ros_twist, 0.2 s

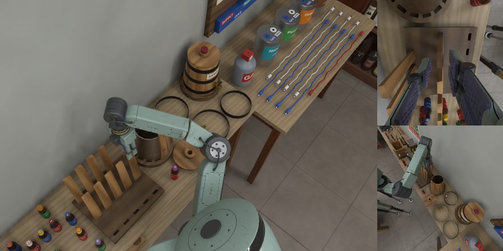R 622 135 214, -11 -5 -99, -85 -50 13, 27. Base. Camera -23 193 1496, 46 -21 -86, -33 -94 6

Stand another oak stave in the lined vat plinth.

twist: {linear: {x: -0.011, y: -0.005, z: -0.080}, angular: {x: -0.04, y: 0.02, z: 0.00}}
gripper: {position: 0.021}
cmd_vel: {linear: {x: 0.000, y: 0.000}, angular: {z: 0.00}}
